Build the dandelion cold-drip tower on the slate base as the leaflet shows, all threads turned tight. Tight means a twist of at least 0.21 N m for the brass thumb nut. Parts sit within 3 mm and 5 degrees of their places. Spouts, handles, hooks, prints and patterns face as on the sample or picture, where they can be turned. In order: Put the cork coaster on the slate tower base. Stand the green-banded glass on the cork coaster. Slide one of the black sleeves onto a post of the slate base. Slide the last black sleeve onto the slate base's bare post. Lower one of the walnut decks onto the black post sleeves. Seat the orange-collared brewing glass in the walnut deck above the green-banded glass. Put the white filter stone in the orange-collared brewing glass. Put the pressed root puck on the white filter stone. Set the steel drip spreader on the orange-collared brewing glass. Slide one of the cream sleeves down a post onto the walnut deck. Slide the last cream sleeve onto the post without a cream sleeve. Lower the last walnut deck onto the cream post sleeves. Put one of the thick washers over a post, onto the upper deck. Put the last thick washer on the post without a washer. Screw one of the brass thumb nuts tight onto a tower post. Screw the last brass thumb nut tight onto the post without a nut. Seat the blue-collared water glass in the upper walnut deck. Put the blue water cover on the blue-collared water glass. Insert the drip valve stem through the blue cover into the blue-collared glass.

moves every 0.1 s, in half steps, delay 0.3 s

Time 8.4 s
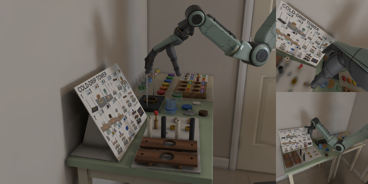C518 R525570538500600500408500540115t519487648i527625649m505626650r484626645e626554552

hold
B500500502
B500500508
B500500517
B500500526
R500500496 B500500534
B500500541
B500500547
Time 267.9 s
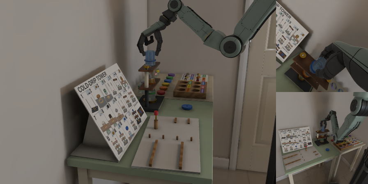C518 R514561606498600500400498508045t520524648i531588650m508588650r487552567e607548569

R500510500
R502510500
R502510500
R500510500
R500510498
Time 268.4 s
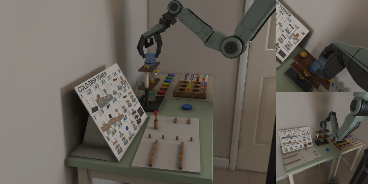C518 R514564607498600500400498508045t520524648i531588650m508588650r487552567e608548568

R500510498
R500508500
hold
hold
Rt501511499i499494499m500493499
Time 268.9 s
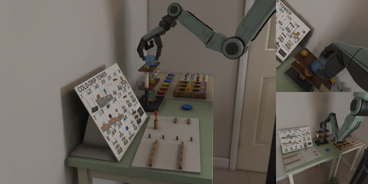C518 R514567606498600500400498508045t520524648i531588650m508588650r487552567e610549567

Rt500504500i500498500m500498500
Rt500499500i500501500m500501500
hold
Ri500501500m500501500
Rt500499500i500501500m500501500
Rt500497500i500503500m500503500
Rt500493500i500507500m500507500r500498503
Rt500491500i500510500m500510500r500497507
Rt500494500r500497508
Ri500504500r500498508
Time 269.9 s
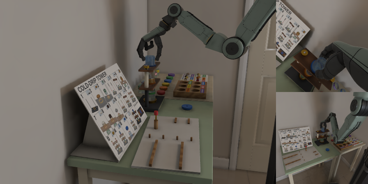C518 R514567606498600500400498508052t520520649i531591650m508591650r487552567e610549567

hold
R500496500r500500503
R500476500r500500502
R502456494
R511446474r500500501
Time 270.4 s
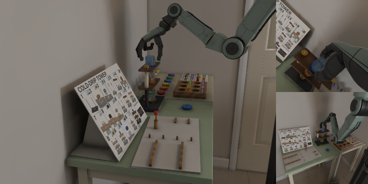C518 R514567606498600500400498508068t520513649i531600650m508600650r487548578e610549567

R524452449
R541484430
R555522420
R563548429
R568562445498500498500
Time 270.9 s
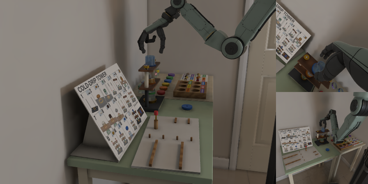C518 R517556599498600501400498508068t520512649i531600650m508600650r487548580e608549566

R570572463
R571578479500500498500
R570582493500500498500
R568584503
R565586511500500498500
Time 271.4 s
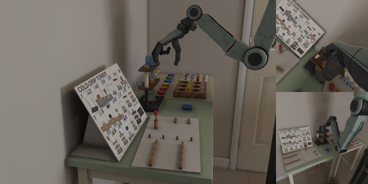C518 R536571584498600500400498508068t520512649i531600650m508600650r487548580e629558552

R561588517
R553592522
R547594522
R539596520
R529594517
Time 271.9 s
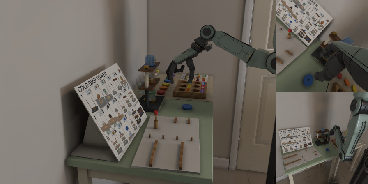C518 R554595586499600500400499508068t520512649i531600650m508600650r487548580e650561541

R516580509
R508558504502500498500
R504530502
R500508500
hold
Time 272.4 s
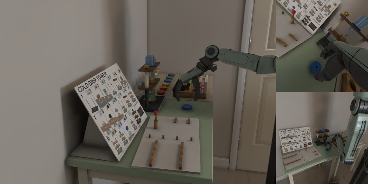C518 R561618590499600500400500508068t520512649i531600650m508600650r487548580e656561535

hold
hold
hold
R500514500
R500528500
R500530500
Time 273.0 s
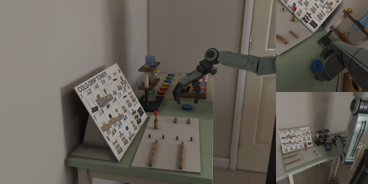C518 R562622590500600501400500508068t520512649i531600650m508600650r487548580e656561535

R500526500500498502500
R500516500
R500506500500500500500
R500500500
hold
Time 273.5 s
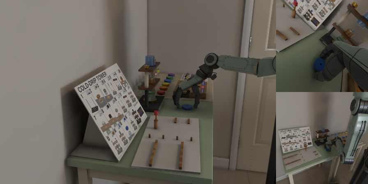C518 R562628590500600500400500507068t520512649i531600650m508600650r487548580e656561536

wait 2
Rt500504500i500497500m500496500
Rt500505500i500495500m500495500
Rt500505500m500495500
Rt500504500i500495500m500495500
Rt500504500i500495500m500494500
Rt500504500i500495500m500494500
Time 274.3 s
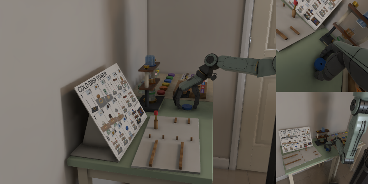C518 R562628590500600500400500507061t520516649i531596650m508596650r487548580e656561536

Rt500504500i500494500m500494500
Rt500504500i500494500m500494500
Rt500499500i500494500m500500499
Rt500502500i500499500m500498499
Rt500508499i499498499m500496499r500500498
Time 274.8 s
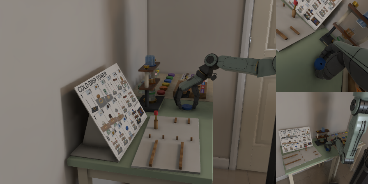C518 R562628590500600500400500507049t520520649i531589650m508589650r487548580e656561536

Rt501514498i499496499m500494499r500500496
Rt501514498i499494499m500494499
Rt501514498i499493499m500493498r500500496
Rm500492498r500500497
Rr500500497
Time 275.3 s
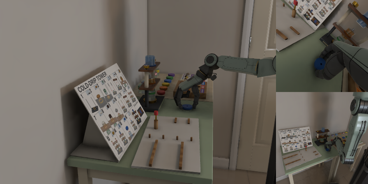C518 R562628590500600500400500507047t520521649i531587650m508587650r487548577e656561536

Rr500501497
R500486500
R500462500t500514498m500493498r500501497
R496436502
R492414504i500493499r500501497
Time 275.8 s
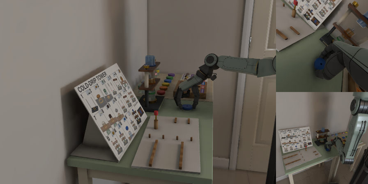C518 R562628590500600500400500507046t520521649i530587650m508587650r487549572e656561536

R484402505
R476398507
R470398511r500502499
R464400512
R459402514
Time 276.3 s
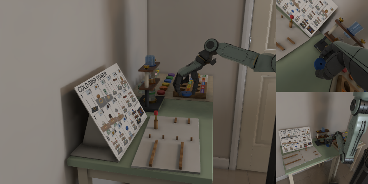C518 R559607591500600501400499507046t520521649i531586650m508587650r487550568e655561537

R455406516
R449408518498500500500
R445410518
R441414521
R435418521
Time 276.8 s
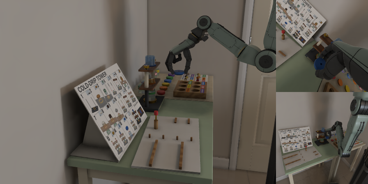C518 R549580595500600501400500507046t520521649i531586650m508587650r487552567e641561548

R431424523
R425432525
R419450528
R415476530
R431508523
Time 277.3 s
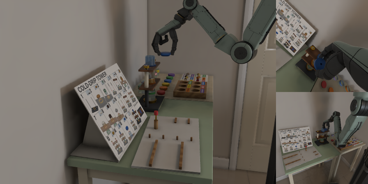C518 R531557601500600500400500507046t520521649i531586650m508587650r487552567e619554563

R462534512
R488536505
R500520500
Rt502514498
hold
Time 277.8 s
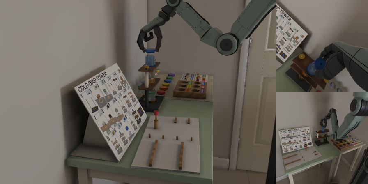C518 R514557607501600499400501507046t519521649i531586650m508587650r487552567e604545571

hold
R500504500
R500508500502502502500
R500512498
R500516498
